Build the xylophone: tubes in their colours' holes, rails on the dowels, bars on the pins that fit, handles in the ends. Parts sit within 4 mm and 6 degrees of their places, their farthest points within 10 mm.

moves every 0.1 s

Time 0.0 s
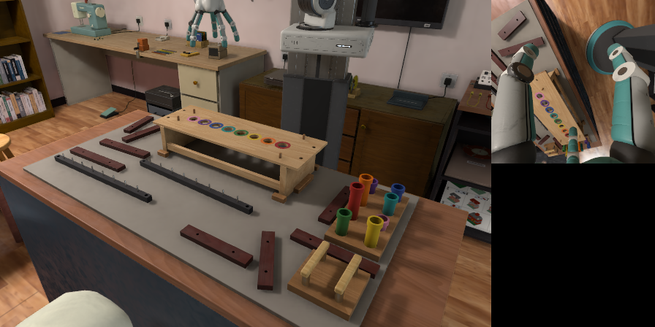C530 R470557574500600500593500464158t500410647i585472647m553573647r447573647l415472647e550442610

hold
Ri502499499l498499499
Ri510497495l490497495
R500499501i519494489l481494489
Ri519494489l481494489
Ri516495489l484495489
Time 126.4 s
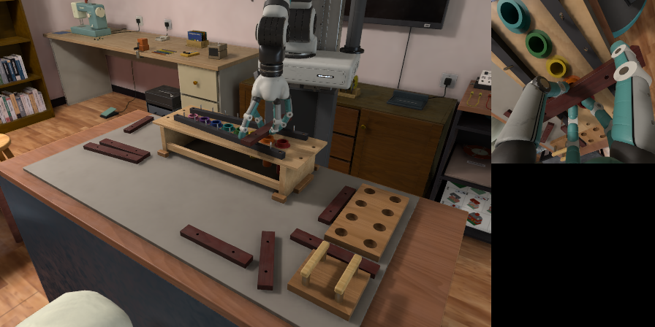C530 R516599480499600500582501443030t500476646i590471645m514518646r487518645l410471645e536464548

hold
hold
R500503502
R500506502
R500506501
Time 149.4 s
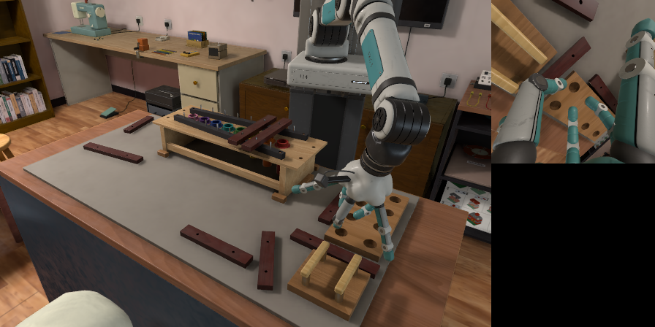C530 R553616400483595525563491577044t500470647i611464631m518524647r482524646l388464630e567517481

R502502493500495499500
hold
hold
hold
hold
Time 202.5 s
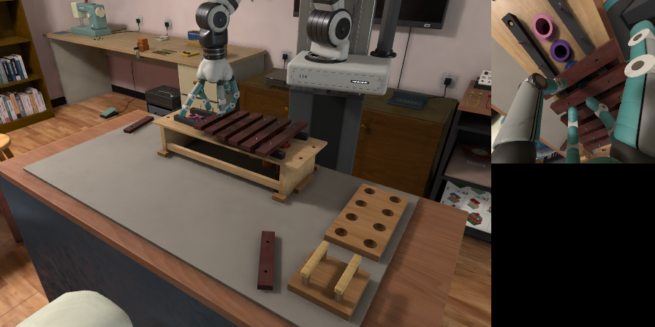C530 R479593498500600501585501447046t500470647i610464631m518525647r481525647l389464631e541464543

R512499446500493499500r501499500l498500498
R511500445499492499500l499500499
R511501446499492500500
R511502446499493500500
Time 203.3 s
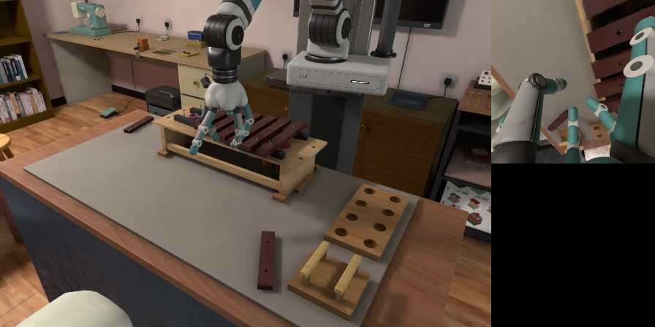C530 R489595450500600502595501468045t500470647i613464629m518525647r482525647l388464629e538477519

R514511449499493500500
R515513449498493500500
R516516450498494500500
R516518452499495500500
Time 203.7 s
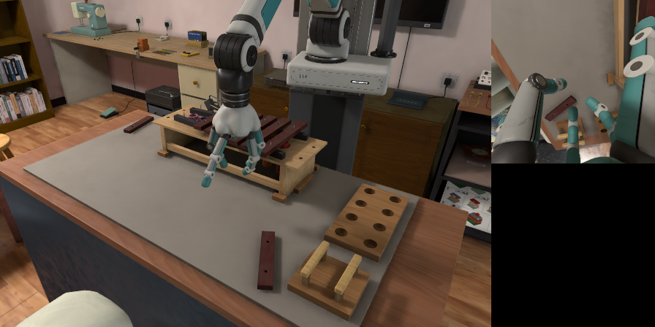C530 R496601427500600501597500477045t500470647i613464629m518525647r482525647l388464629e538488505

R518520453499495500500
R519523454499495500500
R520525456499495500500
R520526458499495500500
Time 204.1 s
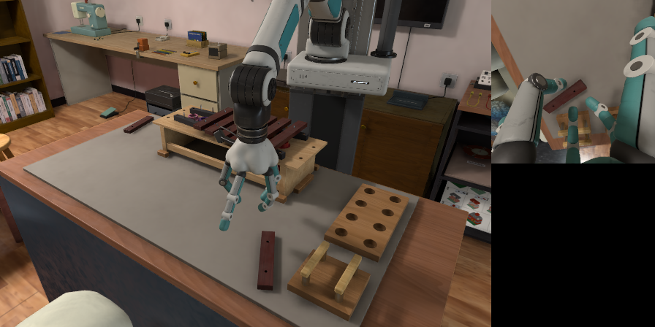C530 R504612406500600501599500485045t500470647i613464629m518525647r482525647l388464629e539506491

R519525461499496500500
R517522467499497500500
R511515478498498500500
R506508488
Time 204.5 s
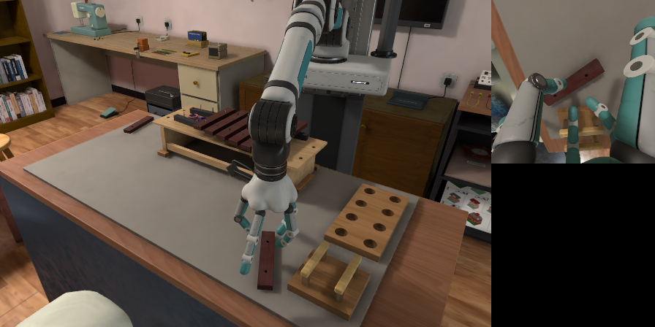C530 R512621391500600501600500490045t500470647i613464629m518525647r482525647l388464629e542524483

R502502496499499500500
hold
hold
hold
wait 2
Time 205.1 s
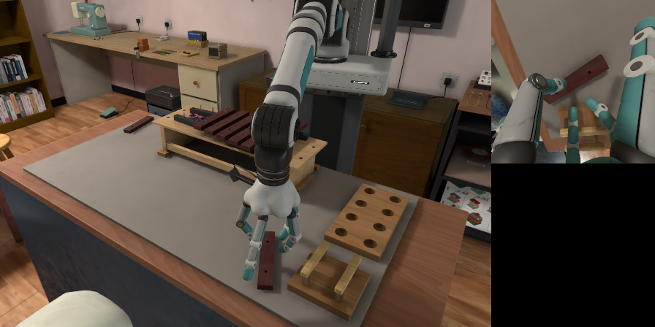C530 R512622390500600500600500491045t500470647i613464629m518525647r482525647l388464629e543527482

hold
R499499502
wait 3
R499504501
R499510501
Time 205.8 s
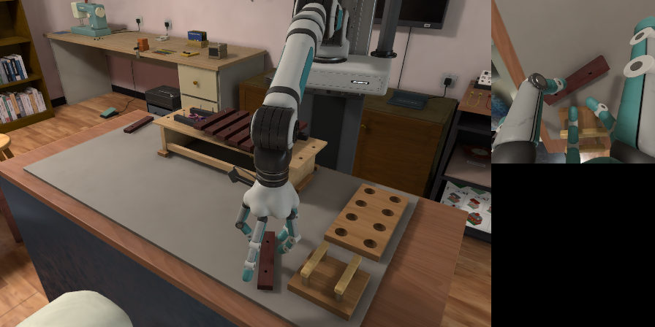C530 R512624390500600500600500491045t500470647i613464629m518525647r482525647l388464629e542527482

R499518502
R498522502500501500500
R499519502
R499511501
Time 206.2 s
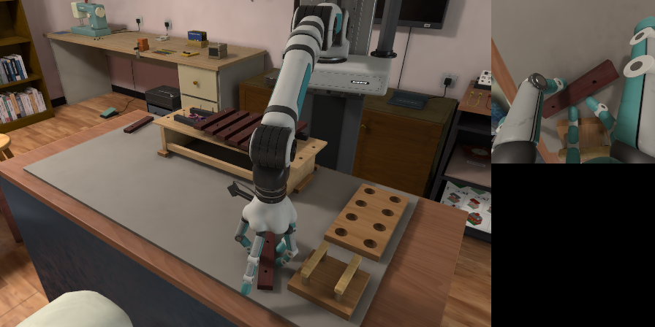C530 R512632390500600500600500490045t500470647i613464629m518525647r482525647l388464629e542533481

R500504501
R500501502
hold
hold
R500500501t500502500m499498500r501499500
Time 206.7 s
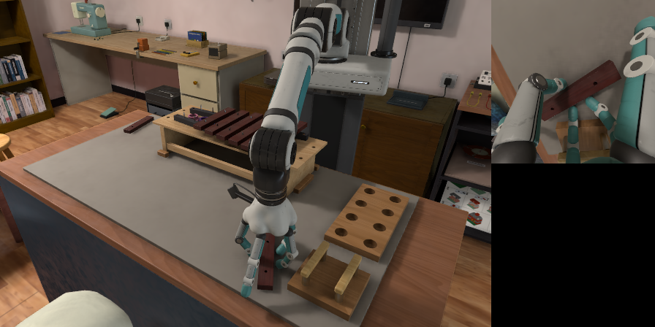C530 R512633390500600500600500490045t500470647i613464629m518525647r482525647l388464629e542534481

Rt500506500m497495500r503496500
Rt500509500m495493500r505493500
R499499502t500511500m493491500r507491500
Rt500503500m496495500r503496500
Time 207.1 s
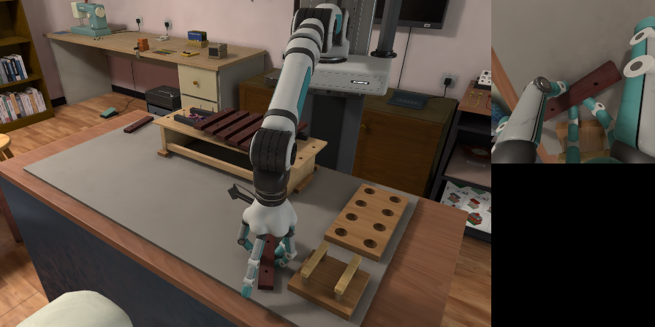C530 R512633390500600500600500490033t500476648i613464629m515520648r486520647l388464629e542535481

Rt500503498m498497498r501498498
R499499501t500507495i497501503m497494495r502495496l503501503
R499494501t500512493i494502505m495492494r504492495l506502505
R499486503t500512494m495492495
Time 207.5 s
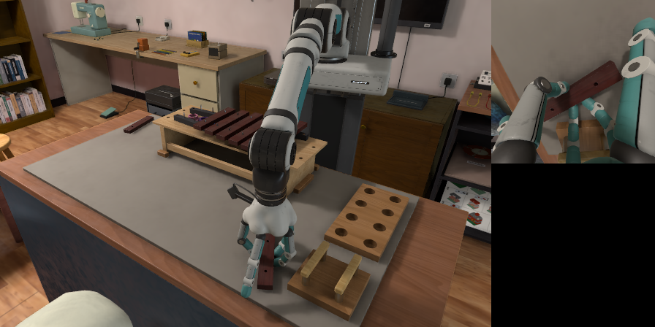C530 R512633390500600500600500490030t500477647i611464631m513519646r487519646l390464631e542534481

R496474510499501500500i494502505m496492496l506502505
R492466519500502500500i494502505l506502505
R488463529500503500500i494502505m498491497l506502505
R485465536500504500500i494502504l506502504
